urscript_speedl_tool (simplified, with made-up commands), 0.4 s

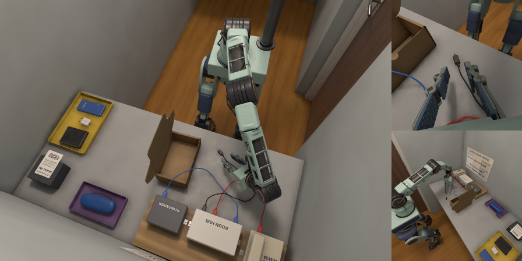R 114 1108 396, -38 66 65, 86 0 51, 36. Base. Camera 1173, -3 90 44, 100 3 0

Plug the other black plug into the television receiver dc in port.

speedl(in_tool([0.011, 0.002, 0.087, 0.11, 0.00, -0.12]), a=5)
rq_move(189)
set_base([0.000, 0.000, 0.000])
